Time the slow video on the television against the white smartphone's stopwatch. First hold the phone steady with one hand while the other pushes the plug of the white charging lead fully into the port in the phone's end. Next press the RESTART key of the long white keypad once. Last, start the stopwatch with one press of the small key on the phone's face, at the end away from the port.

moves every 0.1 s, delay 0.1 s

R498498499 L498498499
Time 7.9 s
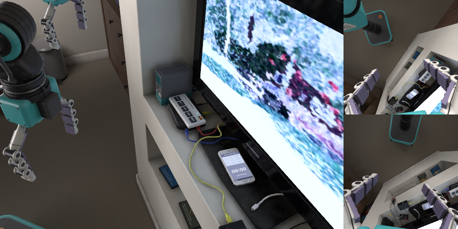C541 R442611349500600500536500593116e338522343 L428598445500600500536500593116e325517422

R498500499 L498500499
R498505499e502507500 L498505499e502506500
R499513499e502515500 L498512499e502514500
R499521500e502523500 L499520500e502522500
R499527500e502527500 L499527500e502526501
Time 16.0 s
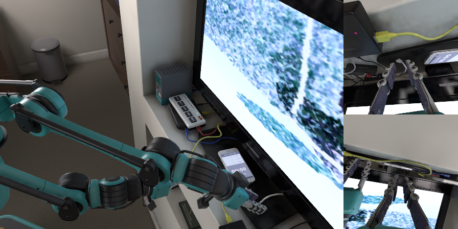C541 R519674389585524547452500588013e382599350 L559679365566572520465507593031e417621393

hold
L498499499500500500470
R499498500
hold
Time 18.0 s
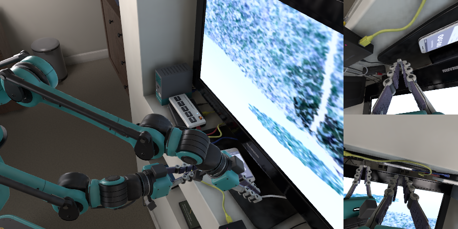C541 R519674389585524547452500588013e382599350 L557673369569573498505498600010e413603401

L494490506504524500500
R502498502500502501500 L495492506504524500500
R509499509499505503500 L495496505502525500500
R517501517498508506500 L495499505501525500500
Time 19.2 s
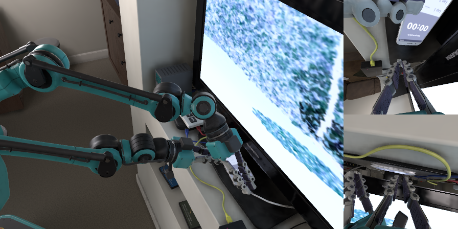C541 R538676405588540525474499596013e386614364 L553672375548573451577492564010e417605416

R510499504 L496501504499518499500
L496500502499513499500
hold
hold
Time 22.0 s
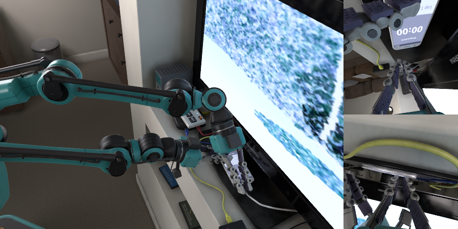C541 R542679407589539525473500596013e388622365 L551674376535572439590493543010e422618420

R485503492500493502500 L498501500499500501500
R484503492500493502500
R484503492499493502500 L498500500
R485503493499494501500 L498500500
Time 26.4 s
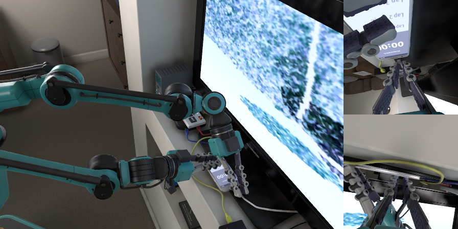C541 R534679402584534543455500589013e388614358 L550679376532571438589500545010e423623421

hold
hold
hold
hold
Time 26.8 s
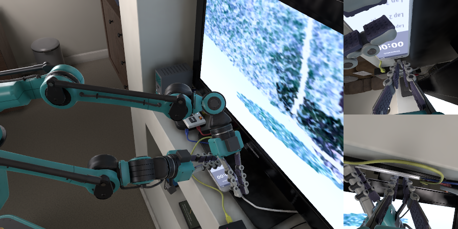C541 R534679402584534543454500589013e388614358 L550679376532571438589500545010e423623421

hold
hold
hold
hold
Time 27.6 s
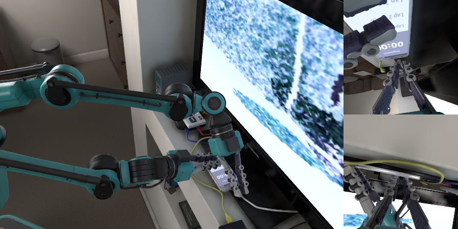C541 R534679402584534543454500589013e388614358 L550679376532571438589500545010e423623421

hold
hold
hold
hold
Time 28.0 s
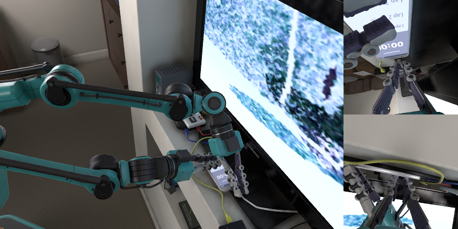C541 R534679402584534543454500589013e388614358 L550679376532571438589500545010e423623421

hold
hold
hold
hold
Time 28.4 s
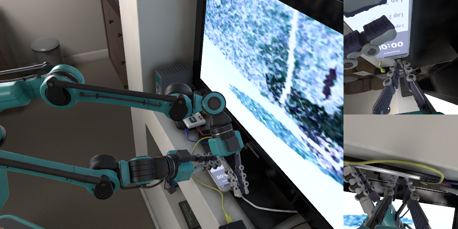C541 R534679402584534543454500589013e388614358 L550679376532571438589500545010e423623421

hold
hold
hold
hold
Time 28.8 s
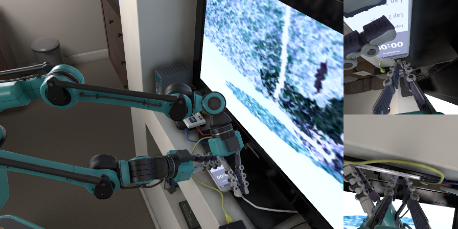C541 R534679402584534543454500589013e388614358 L550679376532571438589500545010e423623421

hold
hold
hold
hold
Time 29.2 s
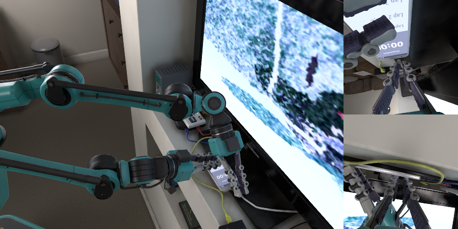C541 R534679402584534543454500589013e388614358 L550679376532571438589500545010e423623421

hold
hold
hold
hold
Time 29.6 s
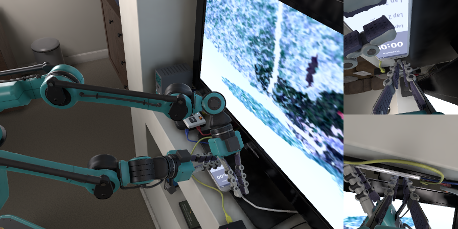C541 R534679402584534543454500589013e388614358 L550679376532571438589500545010e423623421

hold
hold
hold
hold
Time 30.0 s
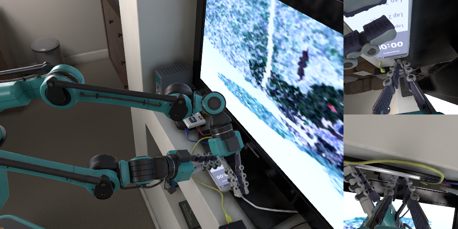C541 R534679402584534543454500589013e388614358 L550679376532571438589500545010e423623421

hold
hold
hold
hold
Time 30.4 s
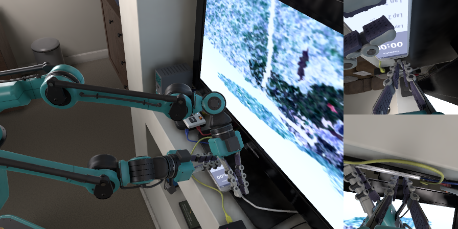C541 R534679402584534543454500589013e387614358 L550679376532571438589500545010e423623421

hold
hold
hold
hold
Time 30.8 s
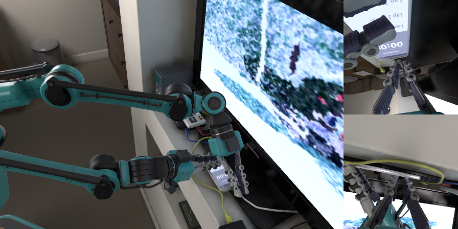C541 R534679402584534543454500589013e388614358 L550679376532571438589500545010e423623421

hold
hold
hold
hold
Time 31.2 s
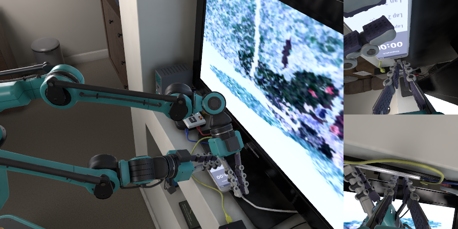C541 R534679402584534543454500589013e387614358 L550679376532571438589500545010e423623421

hold
hold
hold
hold
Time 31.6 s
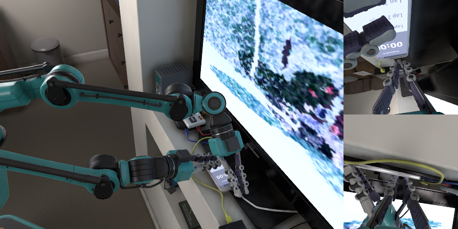C541 R534679402584534543454500589013e387614358 L550679376532571438589500545010e423623421

hold
hold
hold
hold
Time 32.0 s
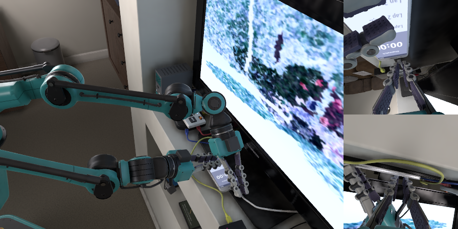C541 R534679402584534543454500589013e387614358 L550679376532571438589500545010e423623421

hold
hold
hold
hold
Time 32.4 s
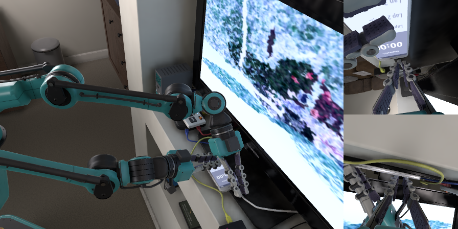C541 R534679402584534543454500589013e388614358 L550679376532571438589500545010e423623421

hold
hold
hold
hold
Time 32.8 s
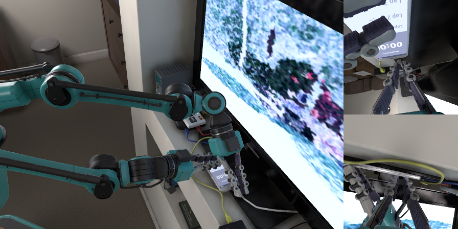C541 R534679402584534543455500589013e387614358 L550679376532571438589500545010e423623421

hold
hold
hold
hold
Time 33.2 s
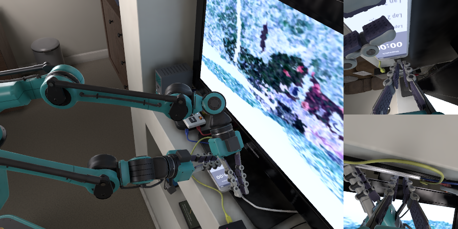C541 R534679402584534543455500589013e387614358 L550679376532571438589500545010e423623421

hold
hold
hold
hold
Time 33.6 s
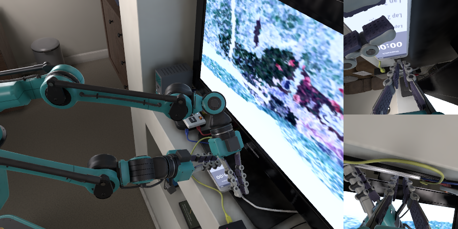C541 R534679402584534543454500589013e387614358 L550679376532571438589500545010e423623421

hold
hold
hold
hold
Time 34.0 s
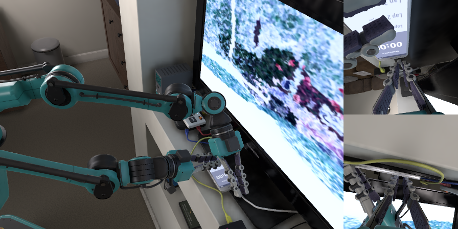C541 R534679402584534543454500589013e387614358 L550679376532571438589500545010e423623421

hold
hold
hold
hold
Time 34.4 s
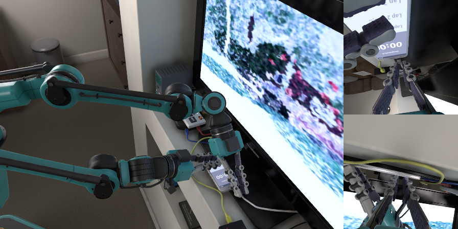C541 R534679402584534543454500589013e387614358 L550679376532571438589500545010e423623421

hold
hold
hold
hold
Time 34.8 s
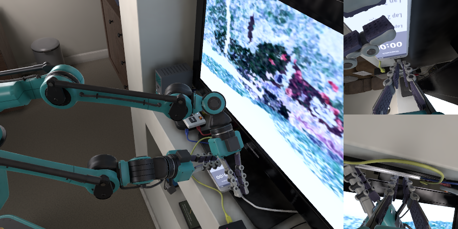C541 R534679402584534543454500589013e388614358 L550679376532571438589500545010e423623421

hold
hold
hold
hold
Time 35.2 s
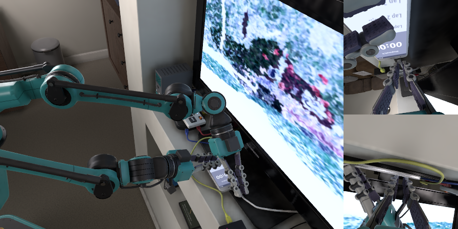C541 R534679402584534543455500589013e387614358 L550679376532571438589500545010e423623421

hold
hold
hold
hold
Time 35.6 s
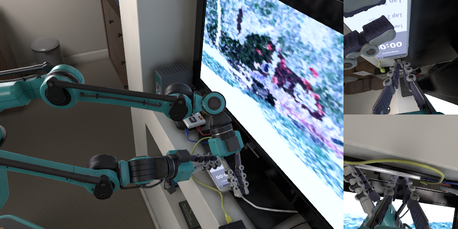C541 R534679402584534543454500589013e387614358 L550679376532571438589500545010e423623421

hold
hold
hold
hold
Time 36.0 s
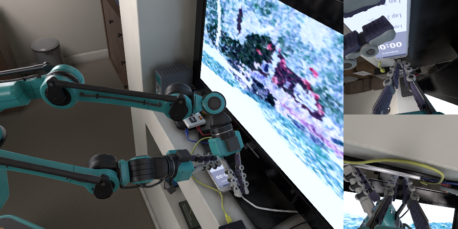C541 R534679402584534543455500589013e387614358 L550679376532571438589500545010e423623421

hold
hold
hold
hold
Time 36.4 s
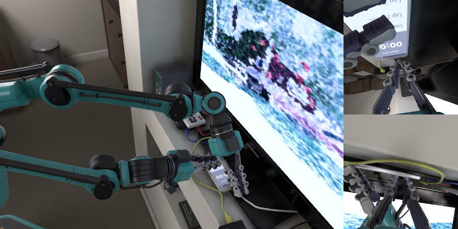C541 R534679402584534543454500589013e388614358 L550679376532571438589500545010e423623421

hold
hold
hold
hold
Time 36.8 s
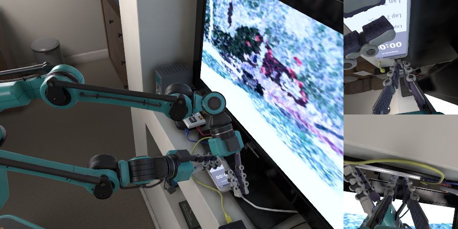C541 R534679402584534543454500589013e388614358 L550679376532571438589500545010e423623421

hold
hold
hold
hold
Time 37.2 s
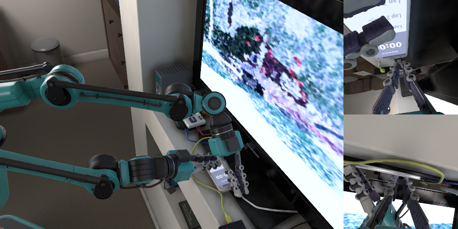C541 R534679402584534543454500589013e387614358 L550679376532571438589500545010e423623421

hold
hold
hold
hold
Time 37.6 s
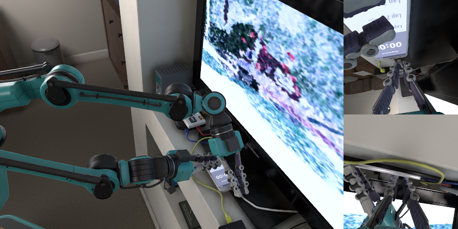C541 R534679402584534543454500589013e388614358 L550679376532571438589500545010e423623421

hold
hold
hold
hold
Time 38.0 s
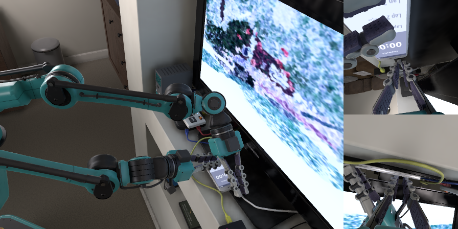C541 R534679402584534543454500589013e387614358 L550679376532571438589500545010e423623421

hold
hold
hold
hold
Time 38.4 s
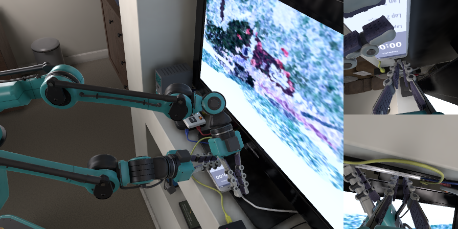C541 R534679402584534543454500589013e388614358 L550679376532571438589500545010e423623421

hold
hold
hold
hold
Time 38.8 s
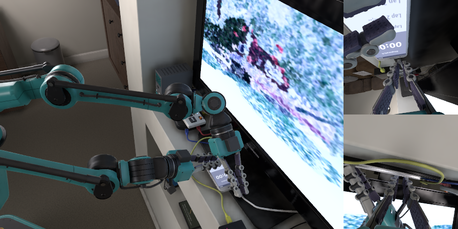C541 R534679402584534543454500589013e388614358 L550679376532571438589500545010e423623421

L498500499500501500500
L496500499499503499500
L494501499499505499500
L493502500498506499500
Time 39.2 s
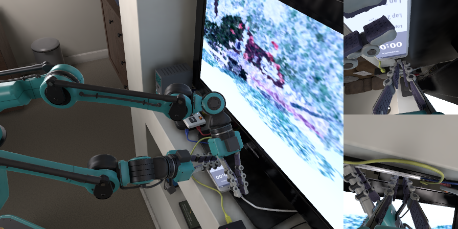C541 R534679402584534543454500589013e388614358 L549679376531571437590500544010e423622421

L493502500498506500500
L494501501
L496500503
L497500504
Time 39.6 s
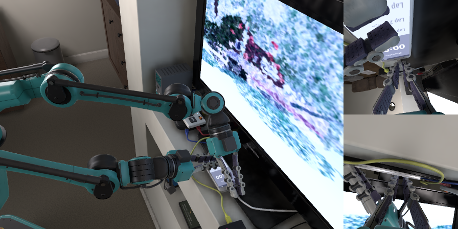C541 R534679402584534543454500589013e388614358 L547680376528570434592500539010e423622422

L498499505
L498500505
R499509500 L497500506
R500509499 L497500506
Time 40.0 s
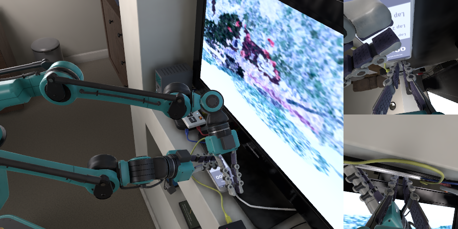C541 R534679402584534543454500589013e388614358 L546680378527570434592500538010e423621423

R500509498 L497499507
L496499509
R500509497 L496499510
R501510497498499503497 L497499510
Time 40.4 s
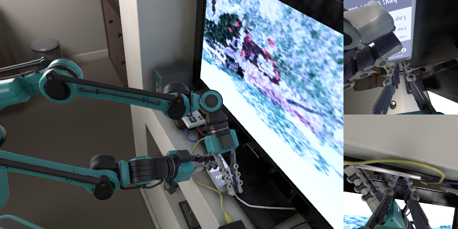C541 R534679402583534543454500589014e387614357 L546680378528569433593500538010e423619423

R501510497497500503508 L498499509
hold
L499499506
hold
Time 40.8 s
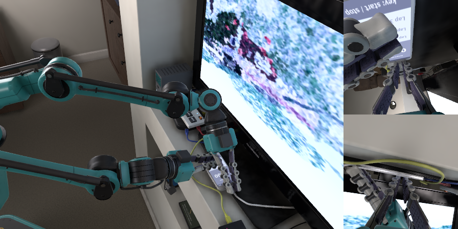C541 R534679402583534543454499589012e388614357 L545680380527569433592500538010e422618424

hold
hold
hold
hold
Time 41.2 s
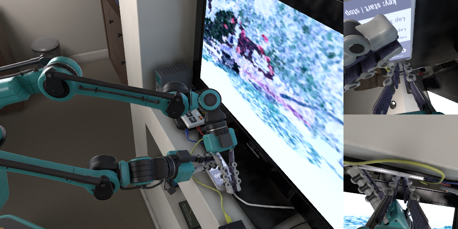C541 R534679402583534543454499589012e388614357 L545680380527569433593500538010e422618424

hold
hold
L500499505
hold
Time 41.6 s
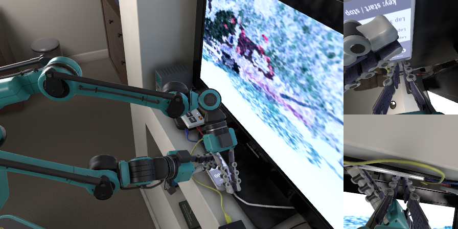C541 R534679402583534543454500589012e388614357 L545680380527569433593500538010e422618424

hold
hold
hold
hold
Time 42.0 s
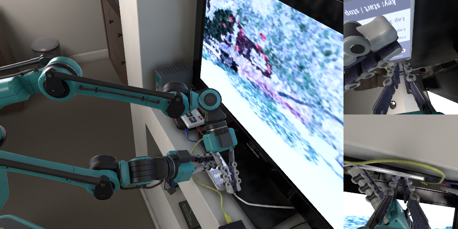C541 R534679402583535543454500589012e388614357 L545680380527569433593500538010e422618424

hold
hold
hold
hold
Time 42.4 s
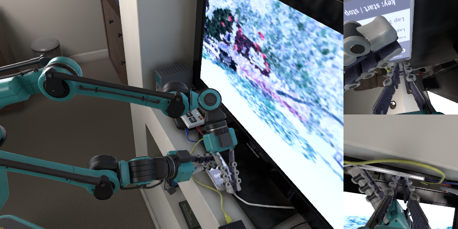C541 R534679402583535543454500589012e388614357 L545680380527569433593500538010e422618424

hold
hold
hold
hold
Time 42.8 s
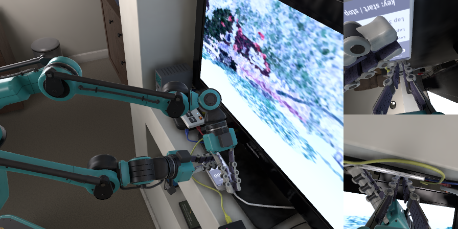C541 R534679402583535543454500589012e387614357 L545680380527569433592500538010e422618424

hold
hold
hold
hold
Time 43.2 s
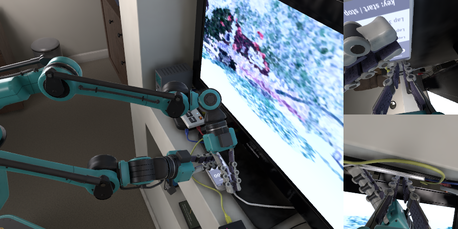C541 R534679402583535543454500589012e388614357 L545680380527569433592500538010e422618424

hold
hold
hold
hold
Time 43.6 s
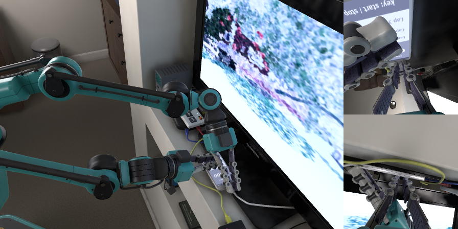C541 R534679402583535543454500589012e387614357 L545680380527569433593500538010e422618424

hold
hold
hold
hold
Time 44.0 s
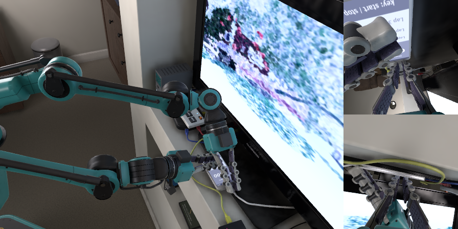C541 R534679402583535543454500589012e388614357 L545680380527569433592500538010e422618424

hold
hold
hold
hold
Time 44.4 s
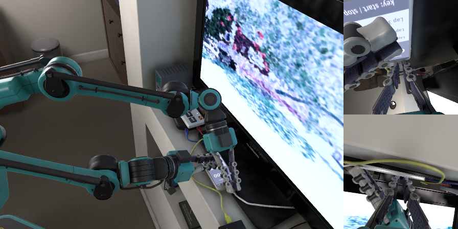C541 R534679402583535543454500589012e387614357 L545680380527569433593500538010e422618424

hold
hold
hold
hold
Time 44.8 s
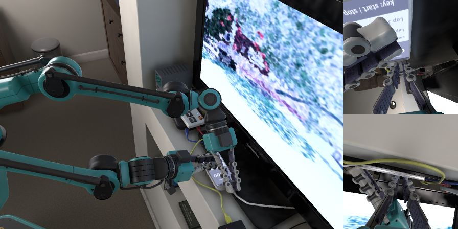C541 R534679402583535543454500589012e388614357 L545680380527569433592500538010e422618424

R501509499498499503500 L499499504501500500500
hold
hold
hold
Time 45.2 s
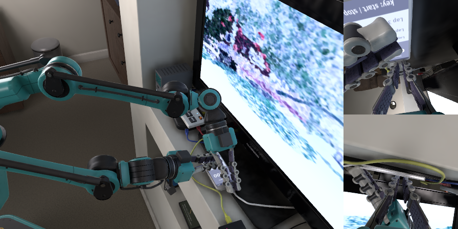C541 R534679402583535543454500589012e388614357 L545680380528569433593500538010e422618424

hold
hold
hold
hold
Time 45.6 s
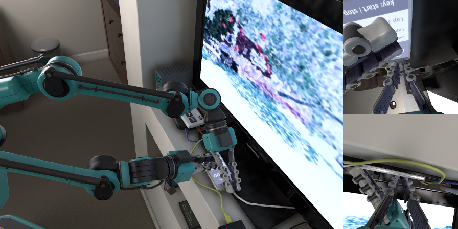C541 R534679402583535543454500589012e388614357 L545680380528569433593500538010e422618424

hold
hold
hold
hold
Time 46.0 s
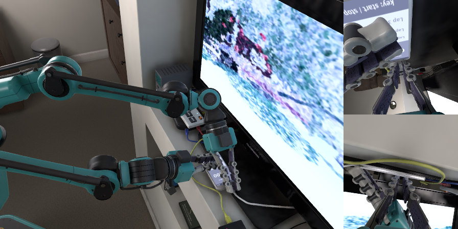C541 R534679402583535543454500589012e388614357 L545680380528569433593500538010e422617424

L501500501
L501499498
L500499494501501500500
L499499490501502500500
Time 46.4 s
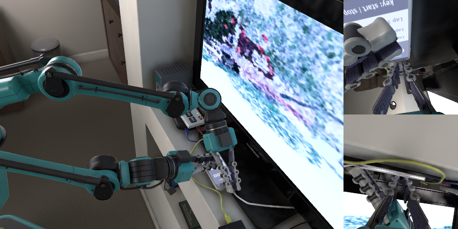C541 R534679402583535543454500589012e388614357 L545680380528569433593500538010e422618424

L498500488501503500500
R500509500 L498500490501503501500
L498500494
hold
